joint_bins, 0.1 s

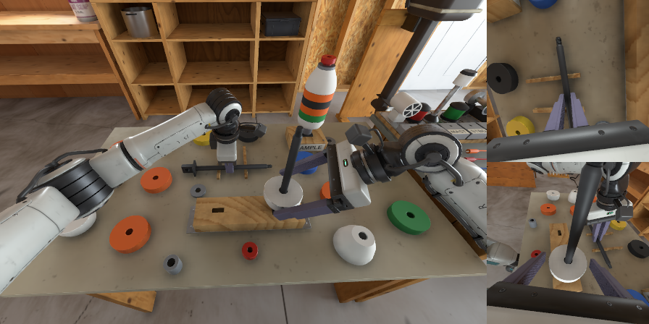R joints 29 48 -26 125 -96 76 -26, 407 -94 117, 17 70 -69, 97 -23 0, 110. L joints 67 10 -66 74 -129 94 -33, 571 45 25, 22 1 -98, -97 -4 -22, 15. Torso joints 280. Base. Head 0 46. Camera 150 0 489, 69 0 -72, 0 -100 0

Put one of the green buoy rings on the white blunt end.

128 134 134 130 135 129 127 220 132 128 130 130 131 133 129 1 128 128 128 128 128 128
